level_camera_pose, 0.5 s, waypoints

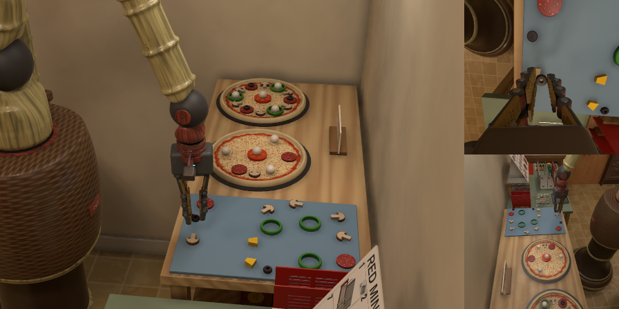R -90 956 1183, 1 100 -1, 100 -1 3, 19. Base. Camera 1042, 0 56 83, 100 0 0
R478739546501600499600499503019 B500500500

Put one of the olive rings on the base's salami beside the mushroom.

R495739590501600500596499529018
